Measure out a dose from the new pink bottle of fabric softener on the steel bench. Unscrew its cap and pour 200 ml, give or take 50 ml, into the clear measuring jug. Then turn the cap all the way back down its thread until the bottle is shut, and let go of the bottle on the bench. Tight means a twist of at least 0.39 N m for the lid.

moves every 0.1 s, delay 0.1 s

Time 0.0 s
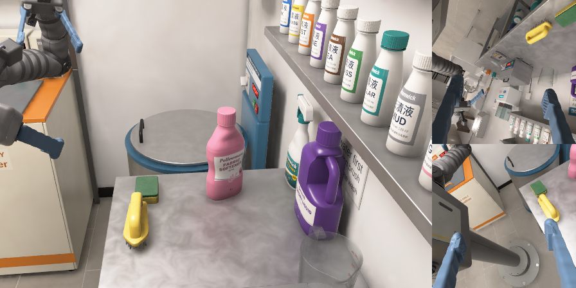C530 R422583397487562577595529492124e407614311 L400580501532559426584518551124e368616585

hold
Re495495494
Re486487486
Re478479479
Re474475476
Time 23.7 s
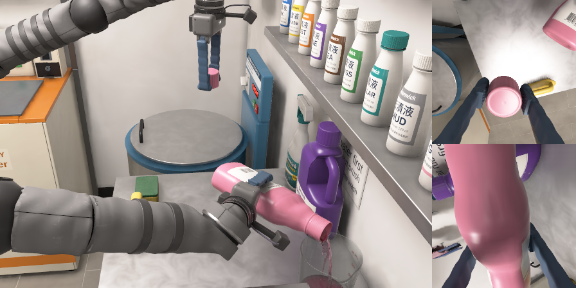C530 R528637435535534587473593475058e434583347 L499595487500600500467500406048e425560513

hold
hold
hold
hold
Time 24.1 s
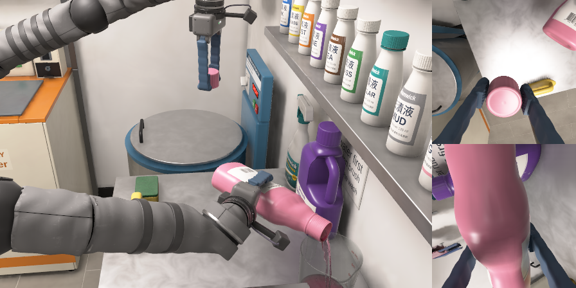C530 R528637435535534587473593475058e434583347 L499595487500600500467500406048e425560513

hold
hold
hold
R500501500499500499500
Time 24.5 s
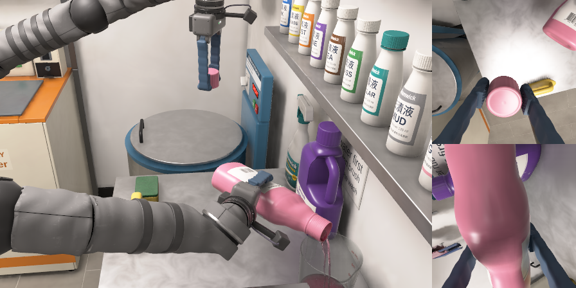C530 R528637435535534587473593475058e434583347 L499595487500600500467500406048e425560513

R500508500494500494500
R499516500489500489500e498505494
R500521499485500485500
R501523498483500483500
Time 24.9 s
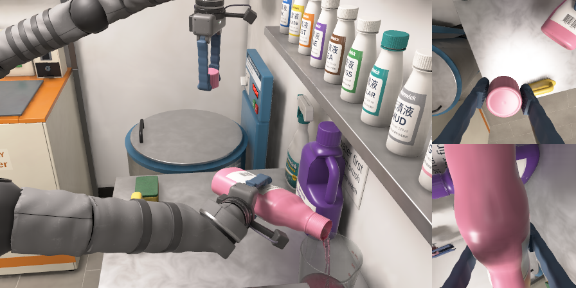C530 R528641435539539584481592466058e434584346 L499595487500600500467500406048e425560513

R503521496483500483500
R504519495483500483500
R506517493483500483500
R506515493483500483500
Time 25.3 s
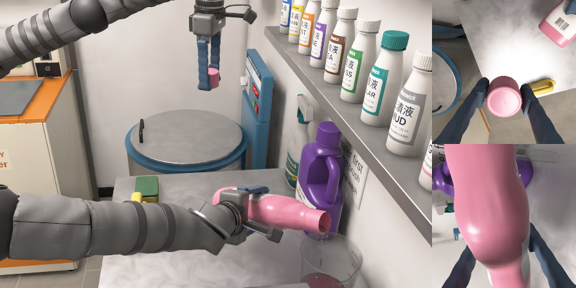C530 R529647434546545576497587450058e433584345 L499595487500600500467500406048e425560513

R506512494483500483500
R505509495483500483500
R503506496483500483500
R501504498483500484500
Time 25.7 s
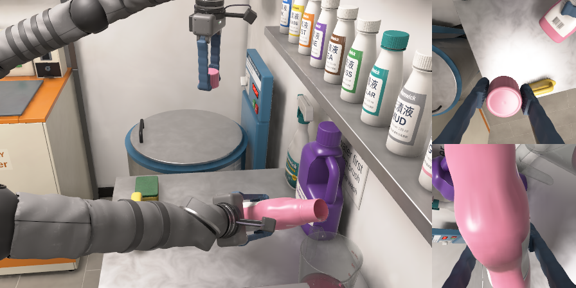C530 R532652432556549567514574434058e433584345 L499595487500600500467500406048e425560513

R496503507483499484500
R490501519484498484500
R480499536486497484500
R472498549487496485500e507490525
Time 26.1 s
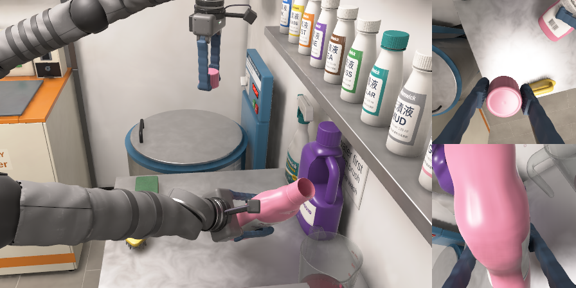C530 R529653436566548557529554421058e434580348 L499596487500600500467500406048e425560513

R467497557488495485500e509490532
R466497561487494486500e509489539
R465497562488494486500e509493542
R465497562488494486500e509502540
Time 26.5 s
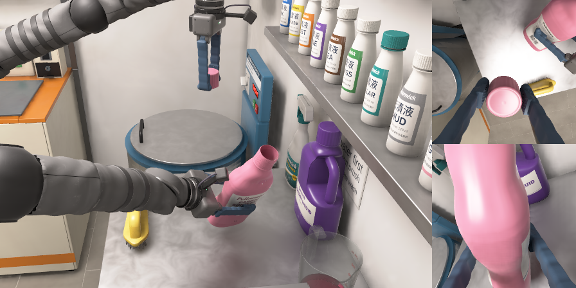C530 R520652453571545555540538417058e436577356 L499596487500600500467500406048e425560512

R465497561488495485500e508504542
R465497561488495485500e507505547
R465497561488495486500e506509547
R466497560488495486500e504510548
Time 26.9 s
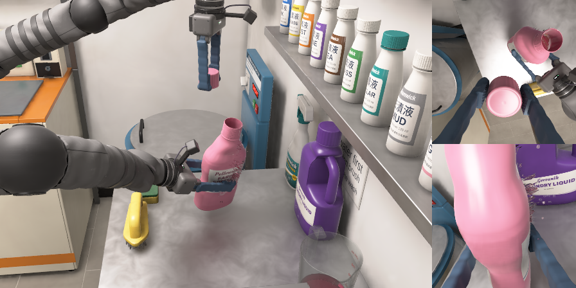C530 R508652473575540553550518415058e439578371 L499596487500600500467500406048e425560512

R470504551490495488500e502514544
R477513540492496491500
R486520524
R493524511498499497500
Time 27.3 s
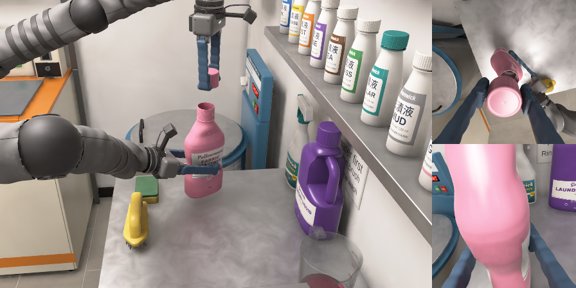C530 R499654489577536552555502417058e439581386 L499595487500600500467500406048e425560512

R498522503
R498519501
R500511500
hold
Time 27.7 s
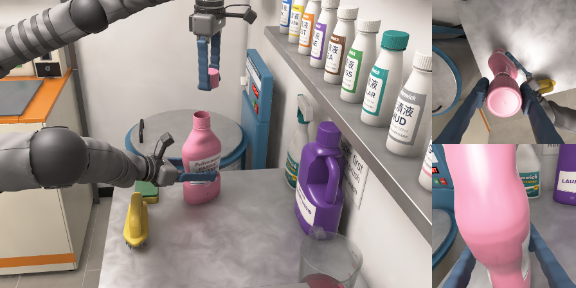C530 R498661491578534553556500417058e440589390 L499595487500600500467500406048e425560513

hold
hold
hold
hold
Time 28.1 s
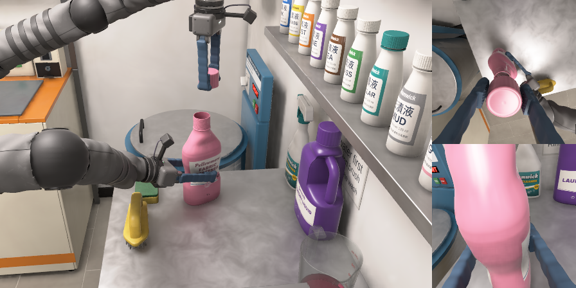C530 R498661491578534553556500417058e440589390 L499595487500600500467500406048e425560513

hold
hold
hold
hold
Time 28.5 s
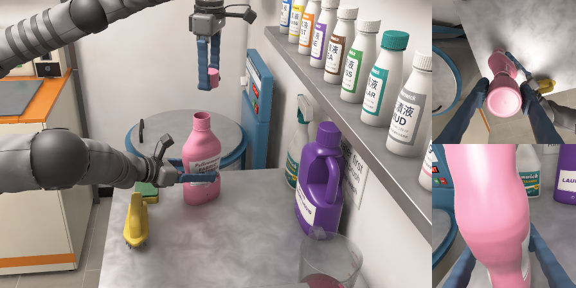C530 R498661491578534553556500417058e440589390 L499595487500600500467500406048e425560513

hold
hold
hold
hold
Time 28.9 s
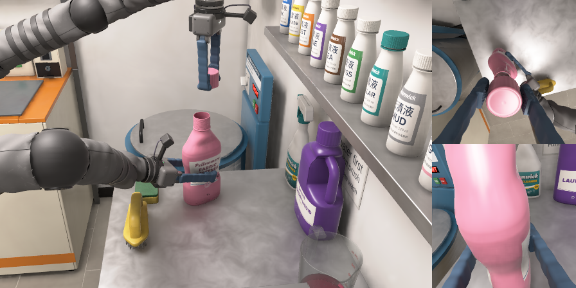C530 R498661491578534553556500417058e440589390 L499595487500600500467500406048e425560513

hold
hold
hold
hold
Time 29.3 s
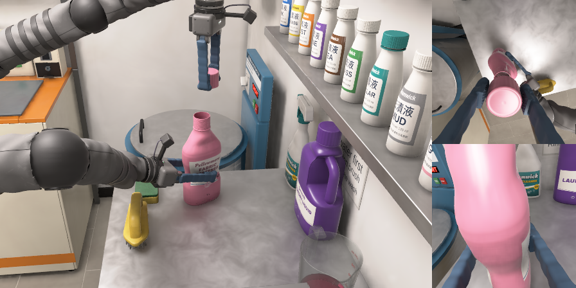C530 R498661491578534553556500417058e440589390 L499595487500600500467500406048e425560513

hold
L497511501
L494522502
L490537504
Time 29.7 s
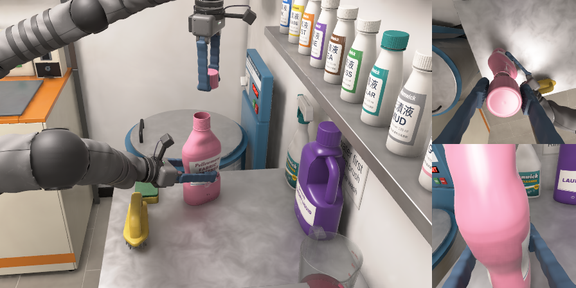C530 R498661491578534553556500417058e440589390 L498597487500600500467500406048e425560513

L489544505
L490544504
L494539502
L497531501
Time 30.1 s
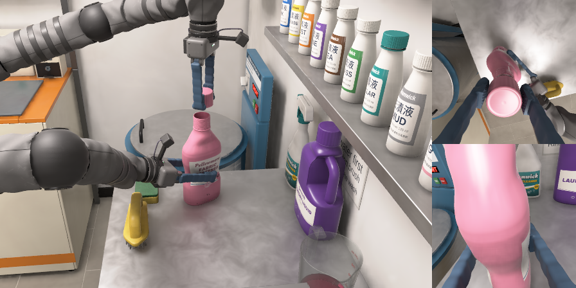C530 R498661491578534553556500417058e440589390 L495610488500600500467500406048e425569526

L499526500
L500522500
L500520500
L500519500
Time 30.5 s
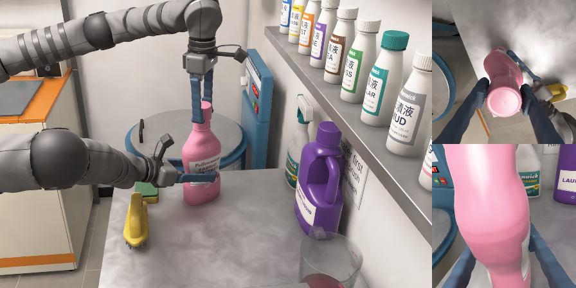C530 R498661491578534553556500417058e440589390 L495619488500600500467500406048e426575530

L500518500
L500513500
hold
hold
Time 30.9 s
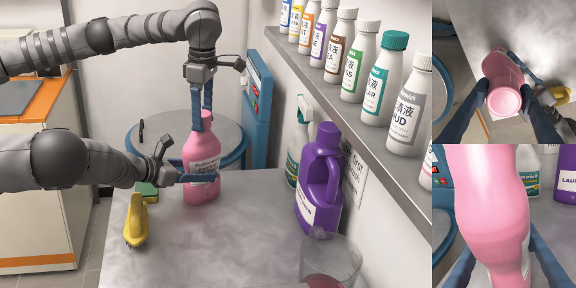C530 R498661491578534553556500417058e440589390 L494624488500600500467500406048e426580531

hold
hold
L501502500500513500500
L501503500500528500500
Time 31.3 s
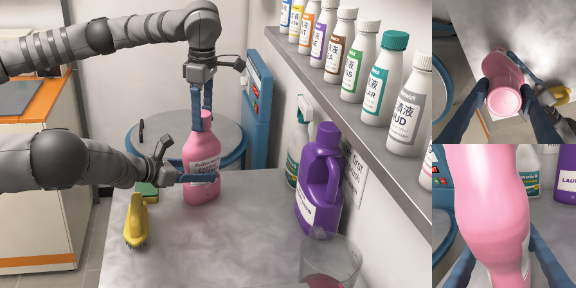C530 R498661491578534553556500417058e440589390 L494624488500600500465500406048e426579531

L501503500500548500500
L501503500500561500500
L501503500500569499500
L501503501500573499500
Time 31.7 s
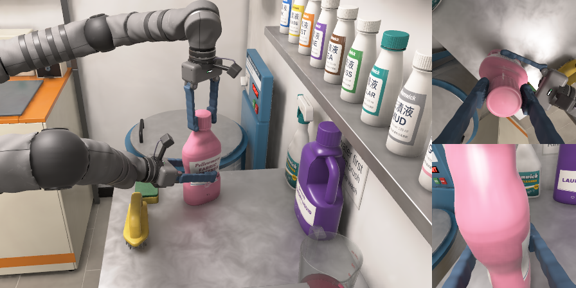C530 R498661491578534553556500417058e440589390 L494624488500600500424499435048e425578531

L501503501500574499500
L501503501501574499500
L501503501501574499500
L501503501501574499500
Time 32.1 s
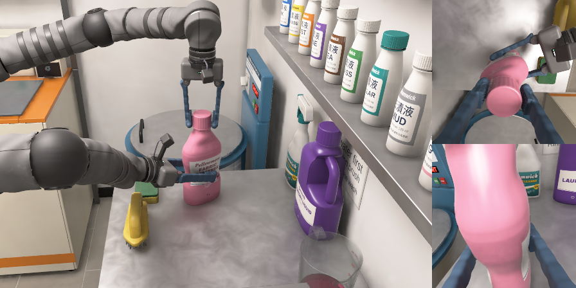C530 R498661491578534552556500417058e440589390 L494624488499600499401499511048e425574531

L502503501500574499500e498496501
L502503501500574499500
L502503500500574499500
L502503500500574499500
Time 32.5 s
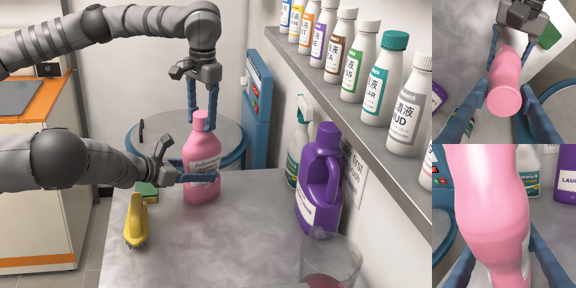C530 R498661491578534553556500417058e440589390 L494625488499600500442499581048e424571531

L502503500499574499500
L502503500499574499500
R499502500 L502503500499574499500
L501503500499574499500
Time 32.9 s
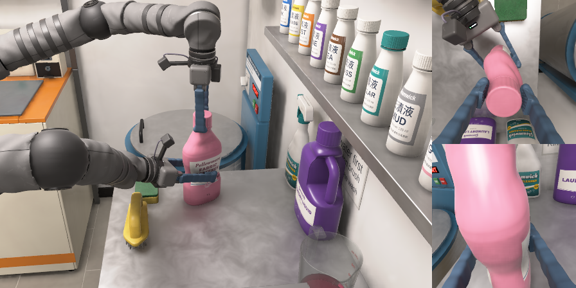C530 R498661491578534553556501417058e440589390 L494625488500600501521499598048e424569530

L501503500499574500500
L501503500500574500500
L501503500500574500500
L501503500500572500500
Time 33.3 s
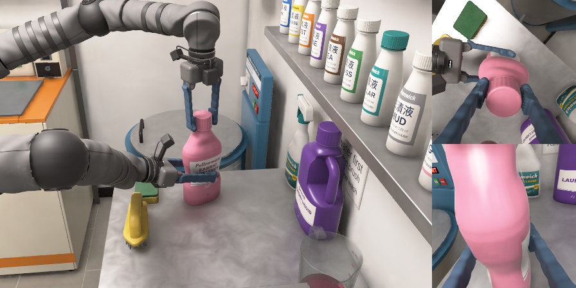C530 R498661491578534553556501417058e440590389 L494625488500600500591500541048e423566530

L501503500500566500500
L501503500500558500500
L501503500500546500500
L501503500500535499500
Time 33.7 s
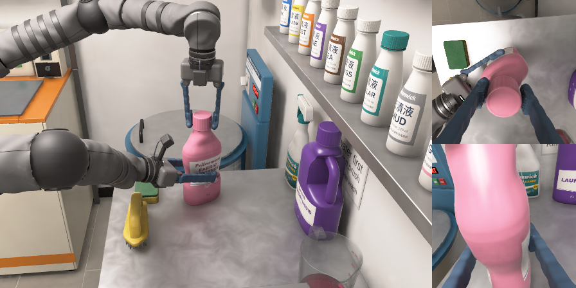C530 R498661491579534552555501416058e440590390 L494625488500600500597500476048e422565530

L501503500500523499500
hold
hold
hold
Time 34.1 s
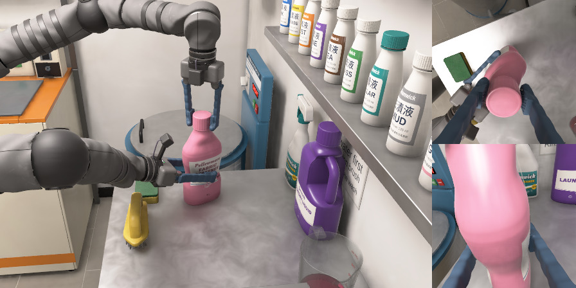C530 R498661491579534550554500416058e440590390 L495625488500600499592500461048e422564530

hold
hold
hold
hold
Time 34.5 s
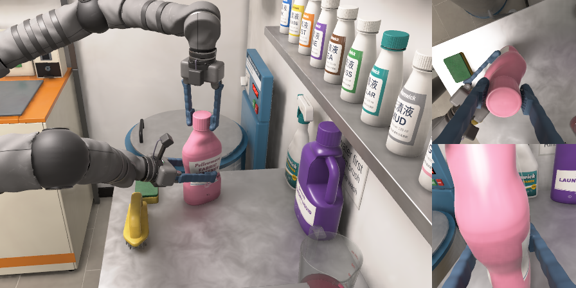C530 R498661491579534550553500415058e440590391 L495625488500600499592500461048e422564530

hold
hold
hold
R498503500500496501540 L500502499501504500532
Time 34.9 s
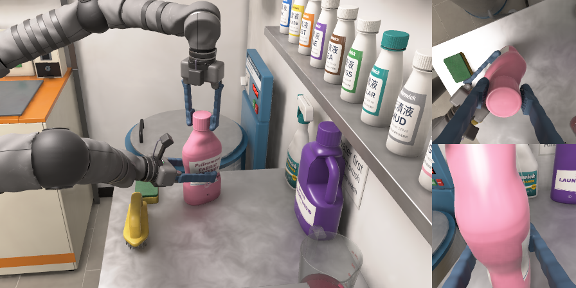C530 R498661491579534550553500415058e440590391 L495625488500600500592500461048e422564530

R498502500500496501540
R497502499500496501540 L500501499
R498501499499497501540 L500500500
R498499499500498500519 L500498500
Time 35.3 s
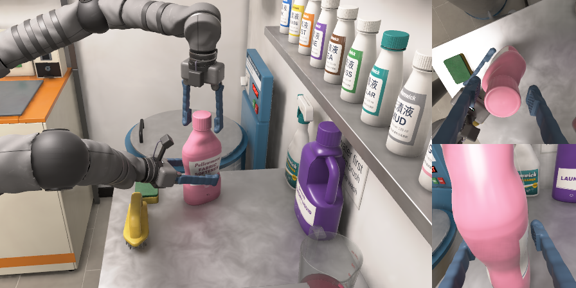C530 R497662490578535552555501417097e440590390 L495626488500600500591501459080e422564530

R498498499500499500500 L500496500
R492495495 L500488500
R484491490 L499477500500500499500
R473485482 L496463500499500496500
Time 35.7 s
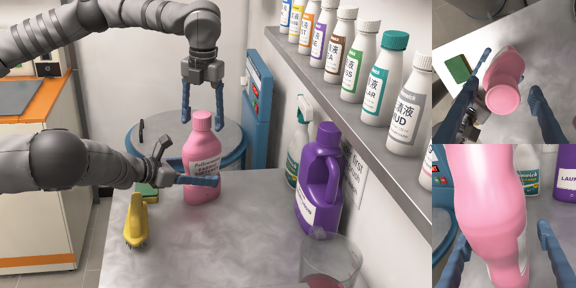C530 R496661489577535553556501417104e440589389 L495623488500600500591500458080e422564529

R464480476e499479476 L492454501499500492500
R459475473499500501500e497473474 L486455502498500487500e477481533
R457472472498500503500 L480461503498500482500e472487546
R459468473496500506500 L476468503498500479500
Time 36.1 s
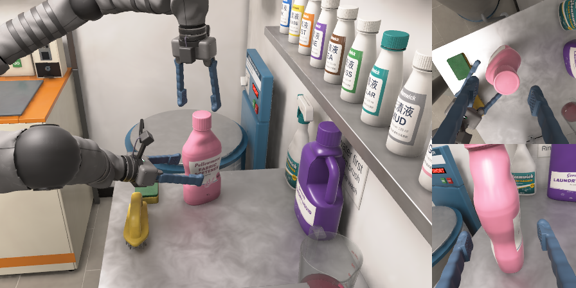C530 R485654482577536553556501417104e440583381 L492610488510600499590491458080e418557533

R462465475494500508500 L476471503497500479500
R469467480494500508500 L478475502497500482500
R476474485495500507500 L483481502498500486500
R485485491497500505500 L490489501
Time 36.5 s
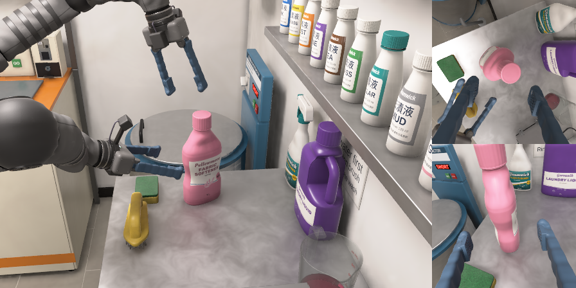C530 R472642473574545551556500417104e436566372 L483600490535594497585467458080e405555552

R493492495
L499499500500500499500
hold
hold
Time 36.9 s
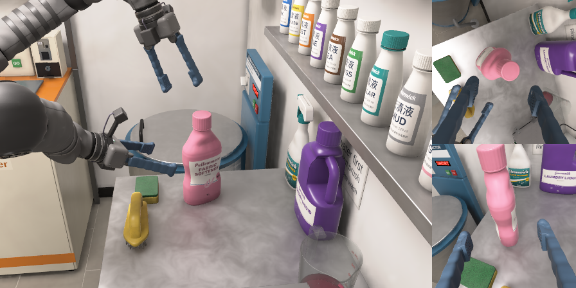C530 R470640472572547550556501417104e434562371 L482598489538593497584464458080e404555553

hold
hold
hold
hold
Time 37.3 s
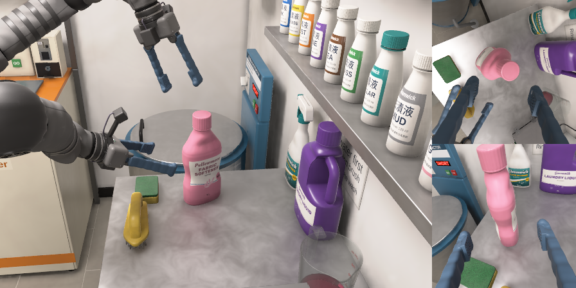C530 R470640472572547550556501417104e434562371 L482598489538593497584464458080e404555553

hold
hold
hold
hold
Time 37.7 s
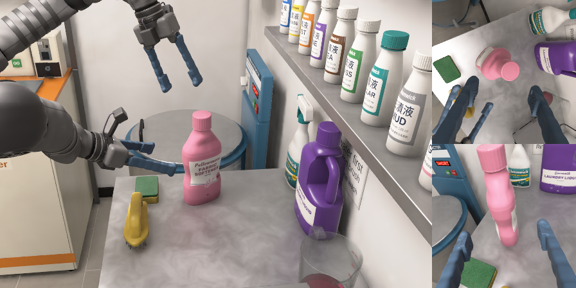C530 R470640472573547550556501417104e435562372 L482598489538593497584464458080e404555553

hold
hold
hold
hold
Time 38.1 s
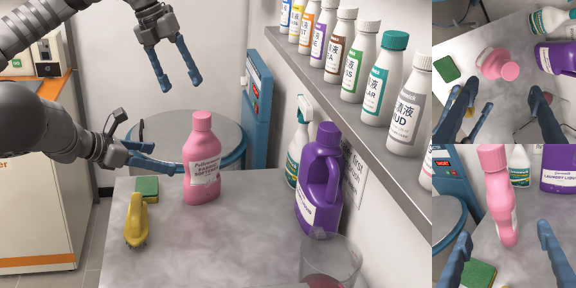C530 R470640472572547550556501417104e435562372 L482598489538593497584464458080e404555553

hold
hold
hold
hold
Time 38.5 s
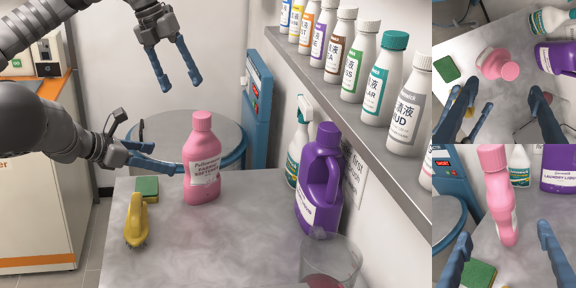C530 R470640472572547550556501417104e435562372 L482598489538593497584464458080e404555553

done
